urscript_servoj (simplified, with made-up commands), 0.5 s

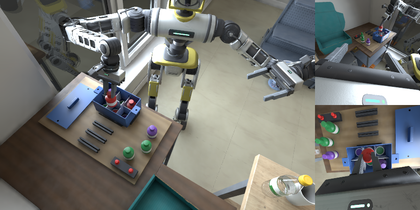R joints 90 64 -72 123 -99 99 71, 420 -271 188, 32 -9 -94, -26 -96 0, 23. L joints 23 59 22 105 -55 90 -47, 385 300 320, 32 -89 -32, -95 -28 -17, 110. Torso joints 407. Base. Camera 853 -41 837, -53 -3 -85, -13 99 5
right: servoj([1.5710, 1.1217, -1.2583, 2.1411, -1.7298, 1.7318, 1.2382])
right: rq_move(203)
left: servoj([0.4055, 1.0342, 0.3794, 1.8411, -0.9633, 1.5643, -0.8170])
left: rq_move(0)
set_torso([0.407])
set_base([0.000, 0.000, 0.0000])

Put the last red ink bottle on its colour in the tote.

right: servoj([1.4067, 1.1533, -1.3387, 2.1886, -1.9032, 1.5782, 1.2747])
right: rq_move(224)
left: servoj([0.4047, 1.0338, 0.3804, 1.8413, -0.9631, 1.5647, -0.8171])
